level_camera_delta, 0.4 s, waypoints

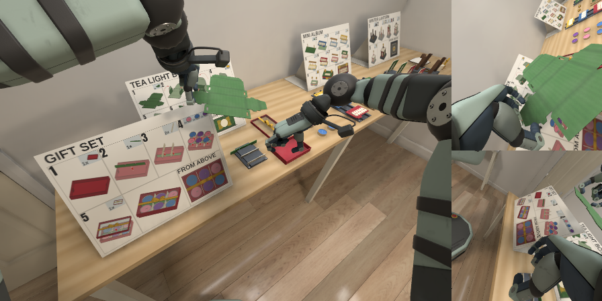R 159 389 367, 0 100 -9, -100 1 4, 28, tips 13 11 91, 13 67 91, 5 36 63, -8 34 55. L -74 241 407, 1 100 0, 0 0 -100, 28, tips 13 -12 91, 13 -67 91, 5 -38 52, -9 -35 47. Base. Head 0 46. Camera 567, 0 72 69, 100 0 0

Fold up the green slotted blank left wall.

R499500500500500500499t500500500i500500500m500500500r500500499 L500499500500499500485t500494499i501507498m500501501r500501501 B566398539
